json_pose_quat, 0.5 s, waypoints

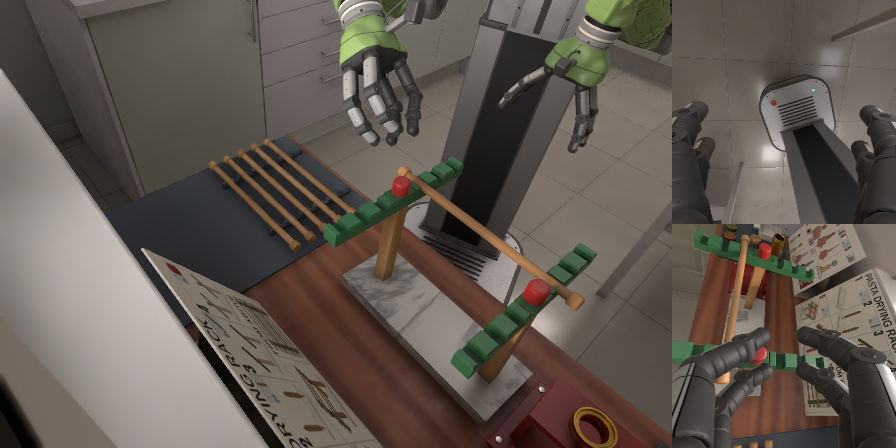R 629 -72 314, 51 61 -60, 86 -33 39, 22, tips 18 -19 147, 18 19 147, -18 19 147, -18 -19 146. L 301 95 214, 6 -13 -99, -30 -95 10, 126, tips 18 74 147, 18 -74 147, -18 -74 147, -18 74 147. Base. Camera 1111 96 652, -62 -31 -72, -50 87 5
{"right": {"position": [0.629, -0.072, 0.314], "rotation": [0.080, -0.688, -0.571, -0.440], "gripper": 0.022, "thumb": [0.018, -0.019, 0.147], "index": [0.018, 0.019, 0.147], "middle": [-0.018, 0.019, 0.147], "ring": [-0.018, -0.019, 0.146]}, "left": {"position": [0.301, 0.095, 0.214], "rotation": [0.057, 0.986, -0.152, 0.042], "gripper": 0.126, "thumb": [0.018, 0.074, 0.147], "index": [0.018, -0.074, 0.147], "middle": [-0.018, -0.074, 0.147], "ring": [-0.018, 0.074, 0.147]}, "base": [0.000, 0.000, 0.000]}

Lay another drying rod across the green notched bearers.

{"right": {"position": [0.551, -0.213, 0.260], "rotation": [0.118, -0.694, -0.573, -0.420]}}
